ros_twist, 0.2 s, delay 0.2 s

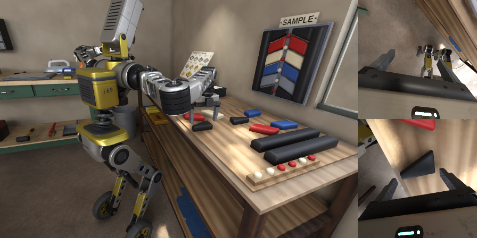R 191 -431 62, 0 0 -100, 84 -54 0, 110. L 302 296 158, 0 0 -100, 0 -100 0, 110. Base. Camera -452 -774 364, 73 56 -39, 61 -79 3

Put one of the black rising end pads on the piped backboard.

right_twist: {linear: {x: 0.000, y: 0.000, z: 0.000}, angular: {x: 0.00, y: 0.00, z: 0.00}}
right_gripper: {position: 0.110}
left_twist: {linear: {x: 0.000, y: 0.000, z: 0.000}, angular: {x: 0.00, y: 0.00, z: 0.00}}
left_gripper: {position: 0.110}
cmd_vel: {linear: {x: 0.000, y: 0.000}, angular: {z: 0.00}}
